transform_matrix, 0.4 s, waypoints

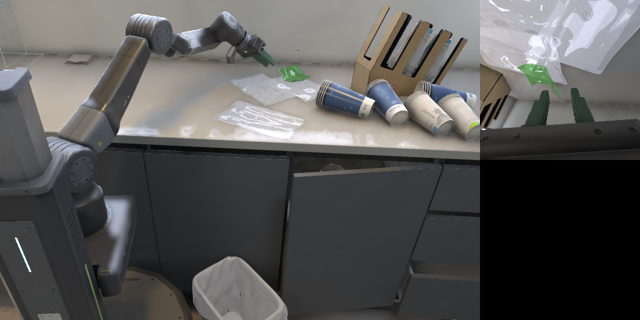R 697 -582 861, 14 -74 -66, 76 50 -41, 32. Camera -759 -367 1422, 82 -6 -57, -7 -100 1
matrix: -0.634 0.761 0.138 0.697 0.444 0.505 -0.741 -0.582 -0.633 -0.408 -0.658 0.861; gripper: 0.032

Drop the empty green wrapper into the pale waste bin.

matrix: -0.634 0.761 0.138 0.694 0.444 0.505 -0.740 -0.597 -0.633 -0.408 -0.658 0.852
